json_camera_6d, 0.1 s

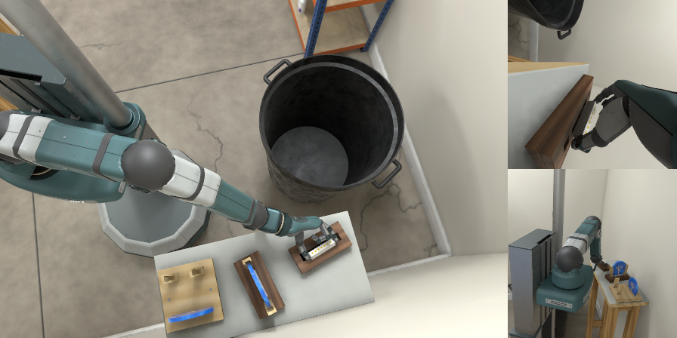R 192 224 1043, 49 81 32, 84 -53 5, 53, tips 15 1 124, 15 93 125, 6 44 71. Base. Camera 1994, -1 -26 -97
{"arm": {"position": [0.192, 0.224, 1.043], "rotation": [-0.213, -0.240, 0.947, 0.844, -0.534, 0.055], "gripper": 0.053, "thumb": [0.015, 0.001, 0.124], "index": [0.015, 0.093, 0.125], "middle": [0.006, 0.044, 0.071]}, "base": [0.000, 0.000, 0.000]}

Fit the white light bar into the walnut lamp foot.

{"arm": {"position": [0.191, 0.225, 1.047], "rotation": [-0.213, -0.240, 0.947, 0.844, -0.533, 0.055], "gripper": 0.048, "thumb": [0.015, 0.004, 0.124], "index": [0.015, 0.091, 0.125], "middle": [0.006, 0.044, 0.071]}, "base": [0.000, 0.000, 0.000]}
